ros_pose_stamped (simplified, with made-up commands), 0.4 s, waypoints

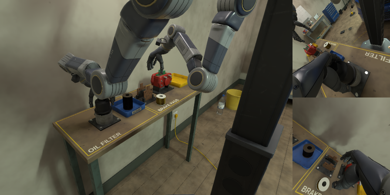R 450 -201 219, 0 0 -100, 100 2 0, 77, tips 15 1 125, 21 93 126, 4 93 126, -13 92 122, -28 94 108. L 498 141 107, 0 0 -100, 49 87 0, 85, tips 15 2 124, 21 -98 125, 4 -98 125, -12 -94 122, -27 -94 107. Base. Camera -158 505 496, 62 -65 -44, -72 -69 0
right_pose: {position: {x: 0.4499, y: -0.2012, z: 0.2190}, orientation: {x: 0.700, y: 0.714, z: 0.000, w: 0.001}}
right_gripper: {position: 0.0770}
right_thumb: {thumb_x: 0.0148, thumb_y: 0.0007, thumb_z: 0.1246}
right_index: {index_x: 0.0208, index_y: 0.0927, index_z: 0.1259}
right_middle: {middle_x: 0.0039, middle_y: 0.0928, middle_z: 0.1258}
right_ring: {ring_x: -0.0127, ring_y: 0.0925, ring_z: 0.1219}
right_little: {little_x: -0.0280, little_y: 0.0939, little_z: 0.1075}
left_pose: {position: {x: 0.4975, y: 0.1406, z: 0.1070}, orientation: {x: -0.255, y: -0.967, z: -0.002, w: 0.000}}
left_gripper: {position: 0.0850}
left_thumb: {thumb_x: 0.0155, thumb_y: 0.0019, thumb_z: 0.1244}
left_index: {index_x: 0.0208, index_y: -0.0985, index_z: 0.1253}
left_middle: {middle_x: 0.0035, middle_y: -0.0977, middle_z: 0.1254}
left_ring: {ring_x: -0.0120, ring_y: -0.0939, ring_z: 0.1219}
left_little: {little_x: -0.0274, little_y: -0.0941, little_z: 0.1074}
base: {forward: 0.0000, left: 0.0000, turn_left: 0.000}

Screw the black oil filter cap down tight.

right_pose: {position: {x: 0.4504, y: -0.2014, z: 0.2187}, orientation: {x: 0.700, y: 0.714, z: 0.000, w: 0.000}}
right_gripper: {position: 0.0771}
right_thumb: {thumb_x: 0.0152, thumb_y: 0.0002, thumb_z: 0.1246}
right_index: {index_x: 0.0209, index_y: 0.0929, index_z: 0.1259}
right_middle: {middle_x: 0.0039, middle_y: 0.0930, middle_z: 0.1258}
right_ring: {ring_x: -0.0126, ring_y: 0.0922, ring_z: 0.1218}
right_little: {little_x: -0.0279, little_y: 0.0939, little_z: 0.1076}
left_pose: {position: {x: 0.4966, y: 0.1377, z: 0.1070}, orientation: {x: 0.076, y: -0.997, z: -0.002, w: -0.001}}
left_gripper: {position: 0.0800}
left_thumb: {thumb_x: 0.0153, thumb_y: 0.0009, thumb_z: 0.1244}
left_index: {index_x: 0.0210, index_y: -0.0948, index_z: 0.1254}
left_middle: {middle_x: 0.0035, middle_y: -0.0946, middle_z: 0.1254}
left_ring: {ring_x: -0.0120, ring_y: -0.0945, ring_z: 0.1219}
left_little: {little_x: -0.0276, little_y: -0.0958, little_z: 0.1063}
